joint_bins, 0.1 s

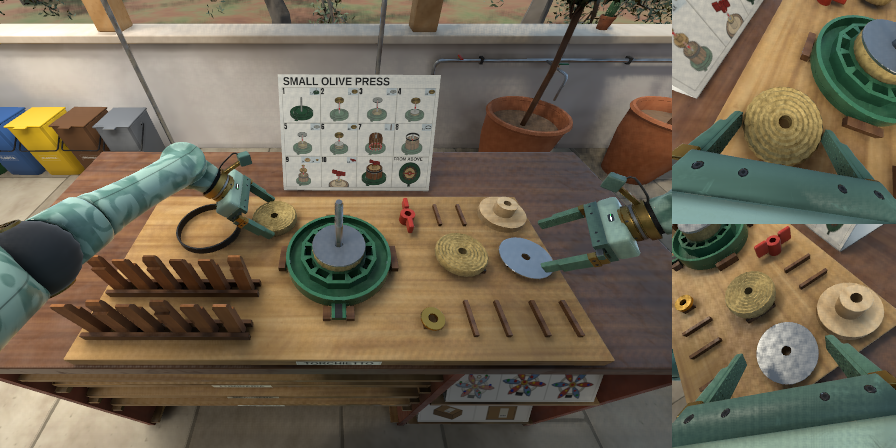R joints 31 56 -13 74 126 -101 -43, 495 -432 96, 25 59 -77, 92 -39 0, 110. L joints 71 26 -73 44 132 -77 -57, 619 164 50, 8 -64 -76, -99 -13 0, 110. Torso joints 357. Base. Head 0 48. Camera 138 0 552, 67 0 -74, 0 -100 0

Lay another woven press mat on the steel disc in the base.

128 128 128 128 128 128 128 255 128 127 128 127 128 128 127 255 128 128 128 128 128 128
